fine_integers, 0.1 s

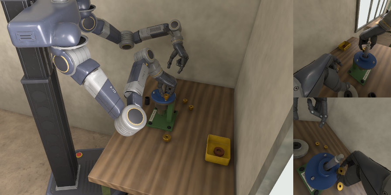R 464 -81 192, 0 1 -100, 100 -3 0, 10, tips 15 28 124, 15 62 126, 7 45 63, -10 42 56, -22 42 51. L 540 108 226, -39 -29 -87, -59 81 0, 38, tips 15 -10 125, 15 -83 125, 6 -43 74, -10 -40 66, -21 -40 59. Base. Camera 248 -970 821, 11 81 -58, 99 -12 2
46443,-8122,19158,-22473,-21867,-38,1022,1465,2830,12420,1524,6193,12583,684,4511,6283,-1046,4226,5602,-2182,4183,5094,53982,10831,22615,8275,-25155,2133,3780,1488,-1032,12461,1521,-8291,12532,625,-4334,7430,-993,-4027,6599,-2108,-3957,5909,0,0,0

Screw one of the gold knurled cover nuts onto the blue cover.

46517,-8166,19189,-26301,-17271,-18,0,1618,4248,12007,1729,4843,12066,678,4460,6306,-1069,4245,5585,-2133,4186,5080,53983,10827,22614,8278,-25156,2129,3769,1479,-1051,12462,1524,-8310,12532,627,-4336,7441,-1021,-4060,6567,-2157,-3955,5850,-3,4,-2
